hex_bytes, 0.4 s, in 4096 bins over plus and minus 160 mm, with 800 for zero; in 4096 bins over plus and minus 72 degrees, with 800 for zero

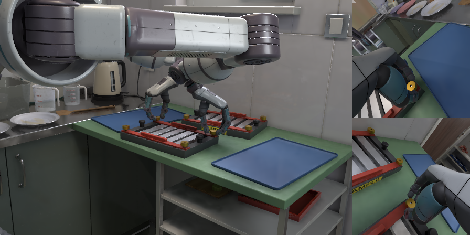R 149 420 1348, 0 100 0, 99 0 -16, 27, tips 21 34 153, 30 84 155, 6 79 153. L -71 419 1525, 0 100 0, 86 0 51, 27, tips 21 -34 153, 30 -82 155, 5 -80 154. Base. Camera 477, 1 27 96, 100 -2 0

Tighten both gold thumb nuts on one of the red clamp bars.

7FF8167FF80A805316B538008008007FF7EB80080081B7FF7FD7F77FF7F880530EB3A800800800800800800800800800800800800
